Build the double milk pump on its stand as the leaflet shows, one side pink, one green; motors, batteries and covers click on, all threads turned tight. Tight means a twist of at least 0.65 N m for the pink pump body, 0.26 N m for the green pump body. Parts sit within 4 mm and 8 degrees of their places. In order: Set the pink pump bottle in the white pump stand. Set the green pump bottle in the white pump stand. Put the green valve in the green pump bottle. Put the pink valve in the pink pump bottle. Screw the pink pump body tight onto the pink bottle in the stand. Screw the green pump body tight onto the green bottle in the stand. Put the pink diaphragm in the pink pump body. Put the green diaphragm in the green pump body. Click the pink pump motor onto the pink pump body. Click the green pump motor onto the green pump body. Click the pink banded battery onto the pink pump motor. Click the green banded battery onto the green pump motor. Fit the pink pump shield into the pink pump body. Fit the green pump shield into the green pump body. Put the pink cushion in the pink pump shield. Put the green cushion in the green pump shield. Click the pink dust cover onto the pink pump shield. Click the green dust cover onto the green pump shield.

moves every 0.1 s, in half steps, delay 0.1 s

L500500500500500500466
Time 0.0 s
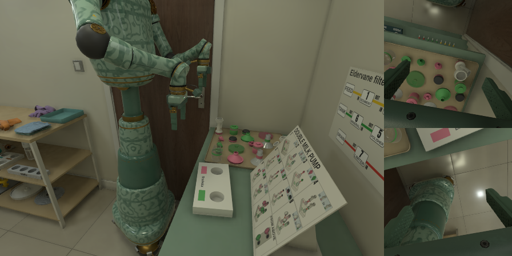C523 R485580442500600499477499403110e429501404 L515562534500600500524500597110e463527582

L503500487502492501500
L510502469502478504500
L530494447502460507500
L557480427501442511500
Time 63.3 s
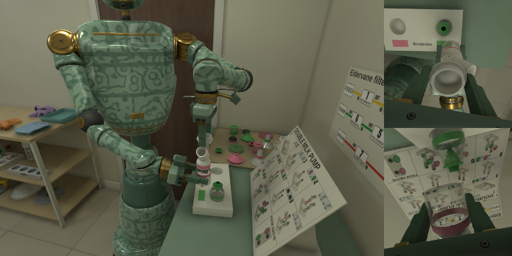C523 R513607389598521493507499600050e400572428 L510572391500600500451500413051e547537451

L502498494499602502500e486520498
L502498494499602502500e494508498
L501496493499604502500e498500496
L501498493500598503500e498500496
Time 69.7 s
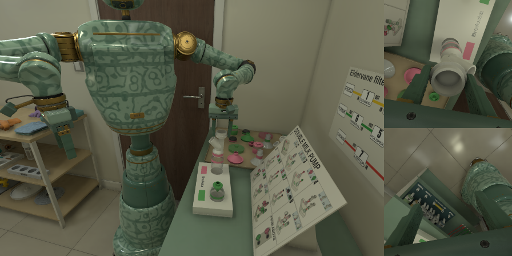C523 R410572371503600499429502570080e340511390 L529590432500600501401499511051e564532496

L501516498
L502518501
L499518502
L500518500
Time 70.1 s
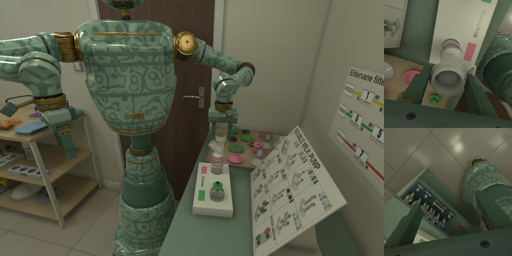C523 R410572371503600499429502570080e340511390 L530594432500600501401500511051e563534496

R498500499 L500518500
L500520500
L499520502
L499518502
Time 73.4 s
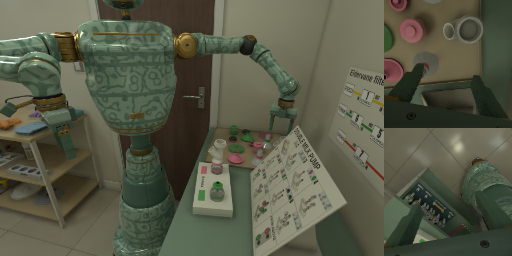C523 R410572371503600499429502570080e340511390 L611602470498600500592501460072e566509510

L546534542500434497500
L519526530500458497500
L503516515501480498500
L499506504
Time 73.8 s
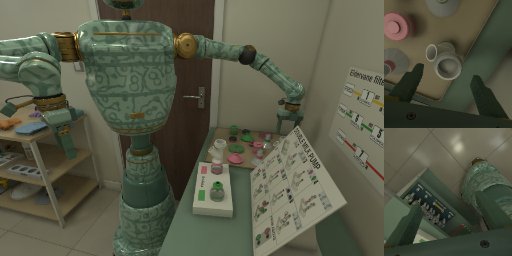C523 R410572371503600499429502570080e340511390 L620609479499600499600501503072e566516509

hold
hold
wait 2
L498500499
hold
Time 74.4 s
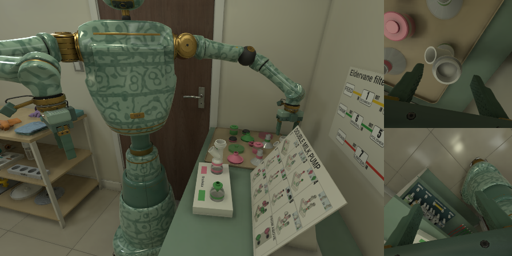C523 R410572371503600499429502570080e340511390 L619609479499600500600501504072e566516509

hold
L500498500
hold
L498502499
L500520497
L500538494498502499500
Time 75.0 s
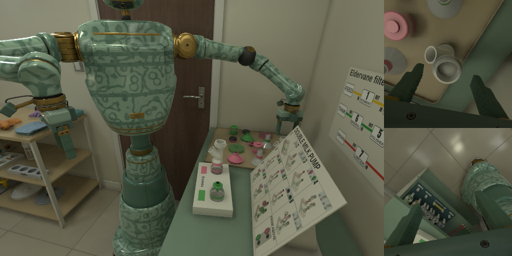C523 R410572371503600499429502570080e340511390 L619610478499600500600501504072e566518509

L500542494
L500532497500502500500
L500518500500502500500
hold
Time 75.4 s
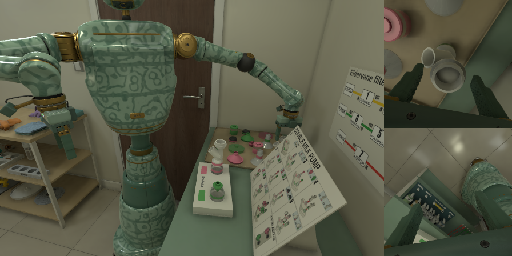C523 R410572371503600499429502570080e340511390 L619618477499600499600501502072e565525506

hold
hold
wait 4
L502500501500500500460
L502500501500500500460
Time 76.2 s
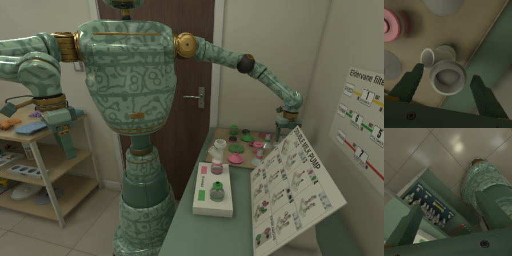C523 R410572371503600499429502570080e340511390 L619618477499600499600501502072e565525506

L500498500500500500460
L499498502500500500490
L499498502500500500490
L500500500500500500490
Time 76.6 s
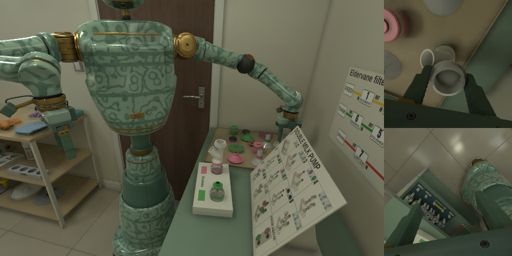C523 R410572371503600499429502570080e340511390 L619618478499600499600501502049e565525506

L500490500
L498476499
L484452497503488505500
L458428491507470516500
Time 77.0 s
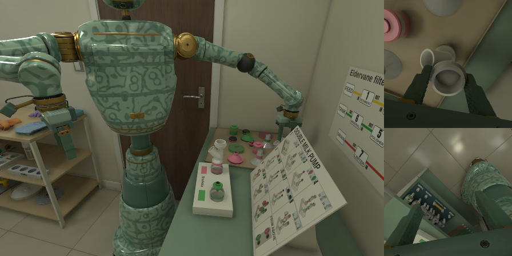C523 R410572371503600499429502570080e340511390 L619615477499600500600501503049e566520508

L431420476512458523500
L408426453515450526500
L397442433520448522500
L396460419521450518500
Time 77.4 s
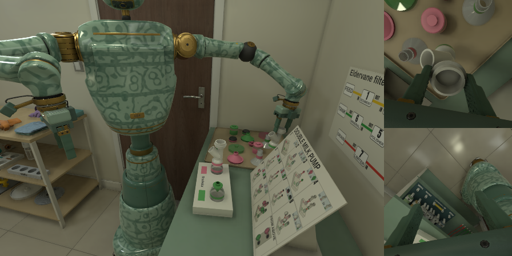C523 R410572371503600499429502570080e340511390 L604599470483598506593514535049e567510510

L396476412519454511500
L396482409519456506500
L399486406517458499500
L402490406515460495500
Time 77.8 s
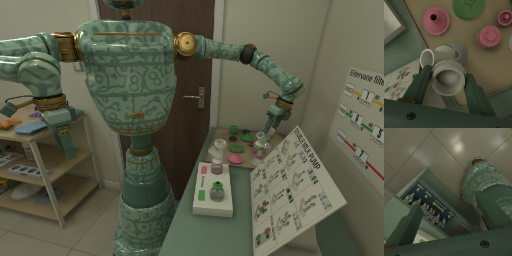C523 R410572371503600499429502570080e340511390 L582594451474596513575512565049e567518505

L403492404512460489500
L404492405510458485500
L406490407506458481500
L407490405501458477500
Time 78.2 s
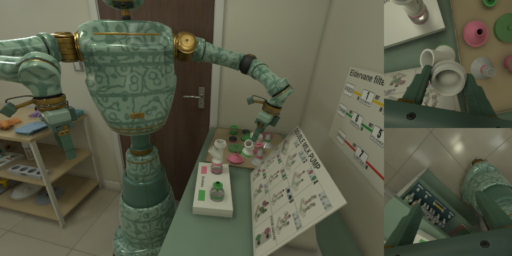C523 R410572371503600499429502570080e340511390 L562592431479597514553499585049e565528492

L406490404498456475500
L406488404492452475500
L410488405487454476500
L415490409486458480500
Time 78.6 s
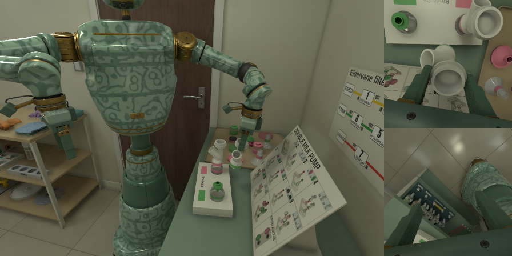C523 R410572371503600499429502570080e340511390 L542590410493600507521495598049e560534475

L429494426488468487500
L451500450493482496500
L474504472
L491504489
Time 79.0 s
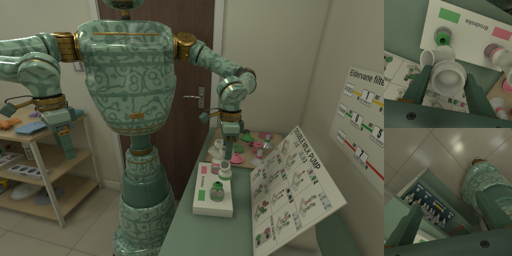C523 R410572371503600499428502570080e340511390 L528589395500600500502500600049e554537463

hold
hold
hold
L490506502502488501500
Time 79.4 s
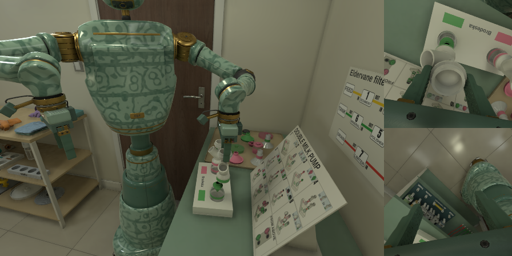C523 R410572371503600499429502570080e340511390 L528589395500600499502500600049e554538463

L483512501502476501500
L480516502503474500500
L483518501503478500500
L489522501500484500500
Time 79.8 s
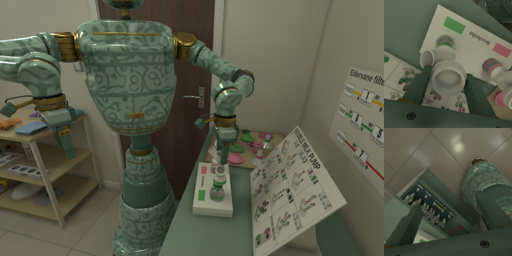C523 R410572371503600499429502570080e340511390 L524593395500600502485498599049e553539461

L493524502
L496522502500496500500
L500520500
L500518500500500500500
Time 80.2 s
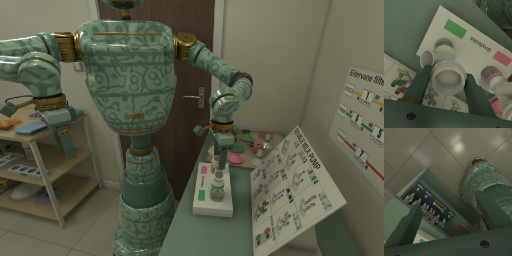C523 R410572371503600499429502570080e340511390 L523598395500600502481498598049e551541461

L500514500500504500500
L502510501500522500500
L504510501499546502500
L506510500502572501500
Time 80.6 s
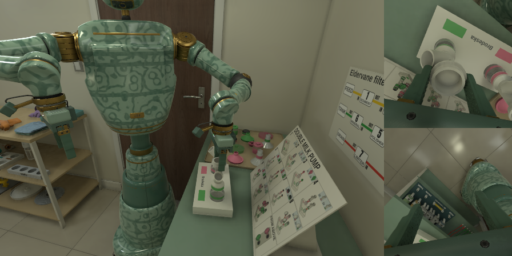C523 R410572371503600499428503570080e340511390 L524599395500600501497499600049e551542462

L505510497502590501500e493514502
L505510497500598500500e492516501
L505510497500600500500e493514502
L504510495500600500500
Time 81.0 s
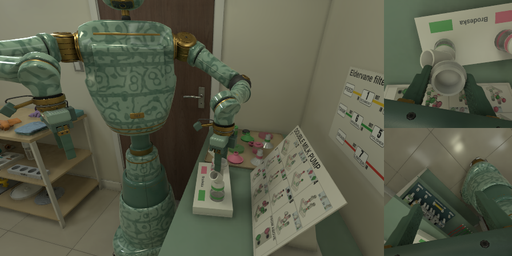C523 R410572371503600499429503570080e340511390 L525599394501600501561499579049e550544462

L502510494500600500500
L502510494500600500500
L501510493500602500500
L500510494500602500500
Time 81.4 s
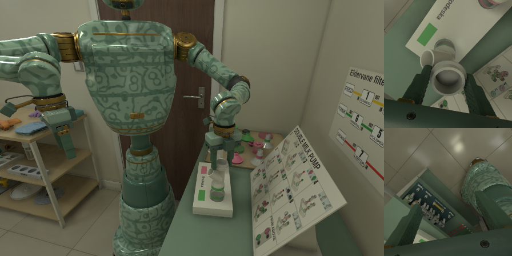C523 R410572371503600499429503570080e340511390 L525599392501600500599499517049e549545461

L498510493500600500500
L497510495500600500500e490514499
L495510496500600500500e489516501
L494510498500600500500
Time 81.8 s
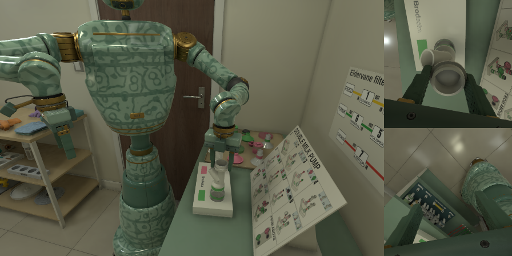C523 R410572371503600499429503570080e340511390 L524599391501600500585499447049e548546460

L494510498500600500500
L493510499500600500500
L493510499500600500500
L492508501499602502500
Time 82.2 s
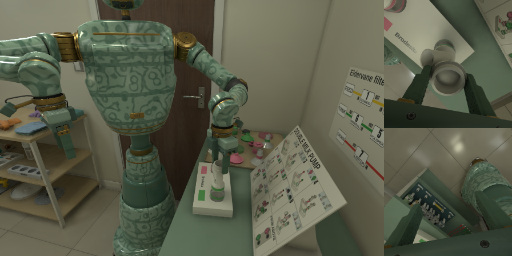C523 R410572371503600499429503570080e340511390 L523599391501600499528499404049e547547460

L493508502499602502500
L492508503499600502500e493514505
L493508505502600501500e492516506
L493508505500600503500
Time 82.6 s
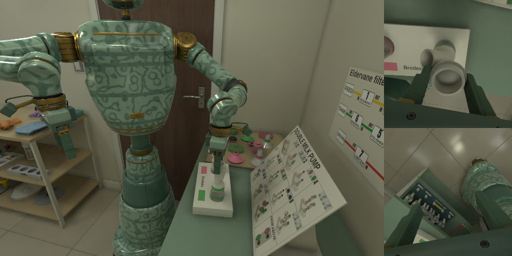C523 R410572371503600499429502570080e340511390 L522599391500600499456499410049e546549460

L495508506500600503500
L496508507500600503500
L498508509500600503500
L498508509500600503500
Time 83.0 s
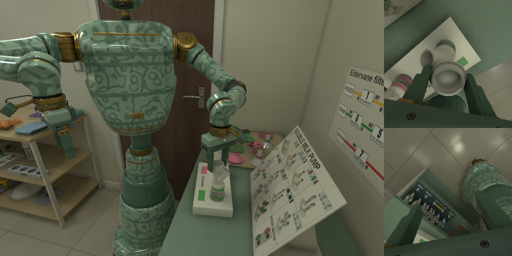C523 R410572371503600499428503570080e340511390 L521599393500600499407499463049e546549461

L499508507500602503500
L501508508500602503500
L501508508500600503500e495512509
L502506507502600501500e494512508
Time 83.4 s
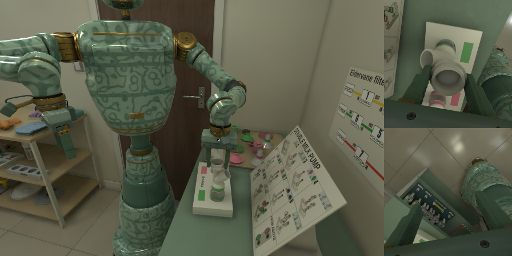C523 R410572371503600499429503570080e340511390 L522599394499600500406499535049e546550463

L503502505502594501500
L502502504500560503500
hold
L499502502502504501500
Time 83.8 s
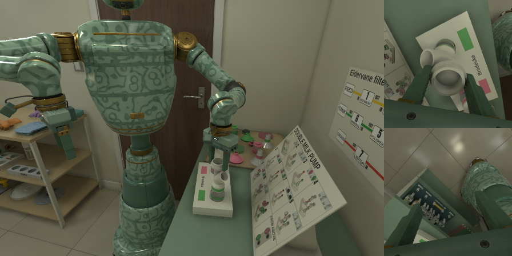C523 R410572371503600499429502570080e340511390 L522599395500600500430500572049e546551464

hold
hold
R519496503504502495500 L499492502
R540494505512506489500 L499478502
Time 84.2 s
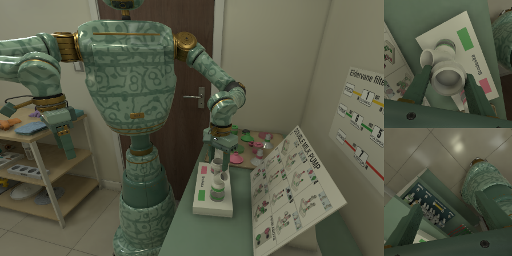C523 R412572371504600501429503570080e340511390 L522599395499600501430499572049e546551463

R575498511521510478500 L500456500502496501500
R605504519530514468500 L498444499502486501500
R624512524534516460500 L498450496501452498500
R633516526533516458500 L498462493501420498500
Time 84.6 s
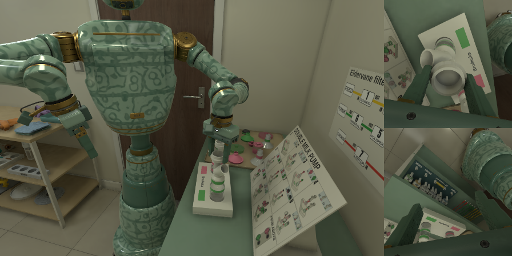C523 R432573374525595519436502577080e350517387 L522589394499600501420498560049e549545461

R634518528533516455500 L495470493503404500500
R634520528532518453500e555584510 L494474495504398498500
R633522526532518451500 L494474495503396497500
R631524525530518449500 L494472495503396497500
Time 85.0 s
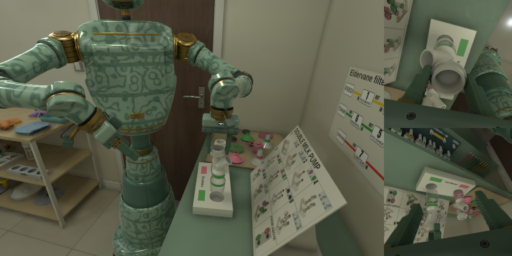C523 R461577380557574535447501585080e363533388 L521583393499600502401499490049e551538458

R628524522527518450500 L494472495504398495500
R625524520526518451500 L494472495504398495500
R619528517523518451500 L493472496502398494500e505470485
R606528514520516454500 L494472498501398493500e505470488
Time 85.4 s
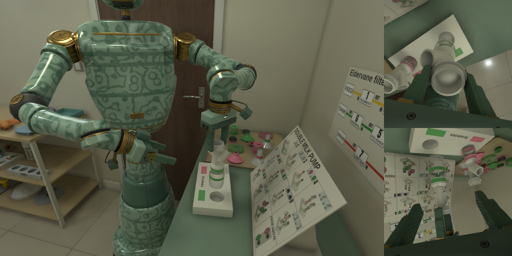C523 R487583384582541539457500590080e379552397 L519577391499600504435502424049e553530454

R579526509516514466500 L494472498501396493500e505466488
R547520503508510478500 L496470499500396494500
R520512501502506488500 L496472499500398494500
R504504501501502496500 L494472498501398493500
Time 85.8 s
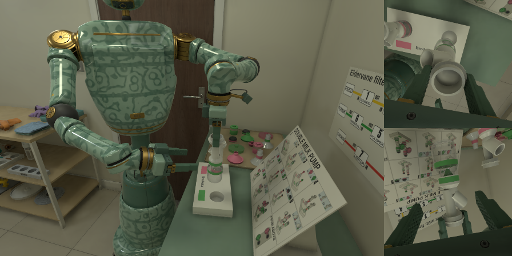C523 R499587385591523536463500593080e391559406 L519572391501600504506503400049e554523452

L494470498500398494500
R500498500 L493470499500398494500
L494472500500396494500
L493472499498396493500
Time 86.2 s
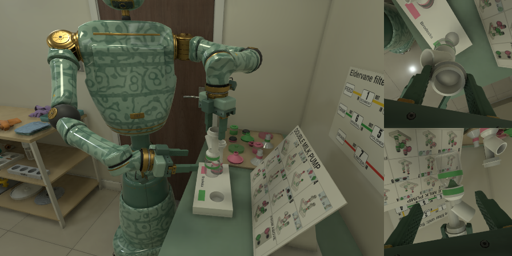C523 R499587385591522536463500593080e392559406 L517566391502600504574501432049e554514450

L493470499497398495500
L492470501495398496500
L489472501497398497500
L486476501497398497500
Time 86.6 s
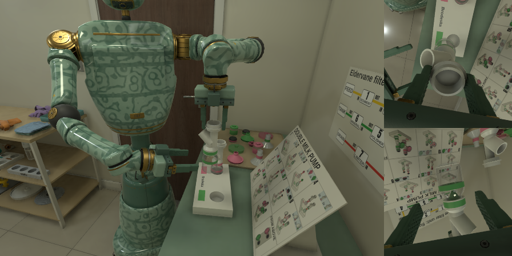C523 R499587385591522536463500593080e392559406 L516560391502600503600498502049e554505450

L482480500497400497500
L479484500496406499500e495474496
L482492500497426500500e497486497
L486498501497448500500e497490497
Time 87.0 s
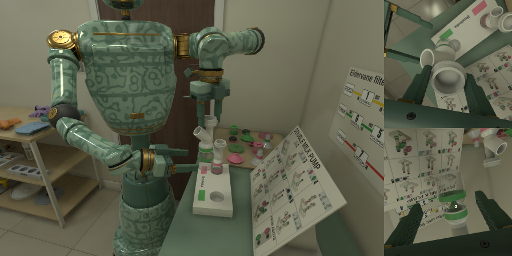C523 R499587385591522536463500593080e392559406 L512557390501600502577498564049e553499449

L492500501500474500500e498494499
L496500502500492500500
hold
L500498500
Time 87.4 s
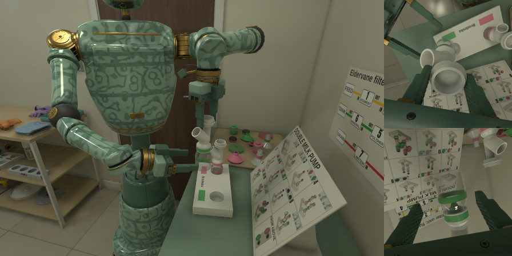C523 R499587385591522536463500593080e392559406 L511557390501600501569499572049e553498448

R503500503
R519508511
R537514521
R546514526500500497500
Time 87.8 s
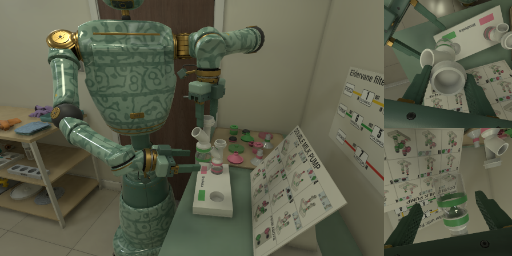C523 R503589387591522536463500593080e396559408 L510557390501600501569499572049e553498448

R545514525
R536512520
R530508515
R518504507
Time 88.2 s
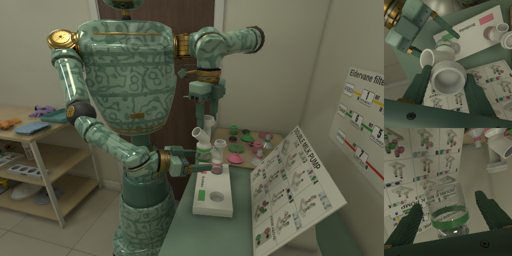C523 R511592392591521536463500593080e405558411 L511557390501600501569499572049e553498448

hold
hold
hold
R499498502
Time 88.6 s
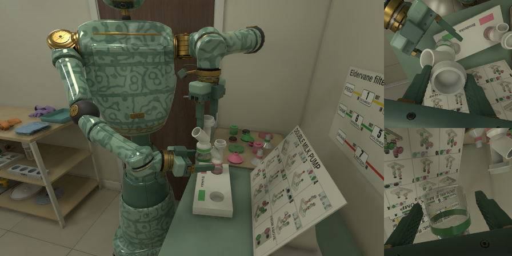C523 R512592392591521536463500593080e406558412 L511557390501600501569499572049e553498448

hold
R499500502500500500460
R500500500500500500460
R500498500500500500460
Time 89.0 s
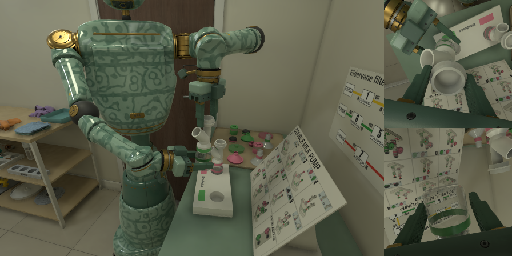C523 R512592392591521536463500593051e406558412 L511557390501600501569499572049e553498448

R500498500500500500490
R499498502500500500490
R499498502500500500490
hold
hold
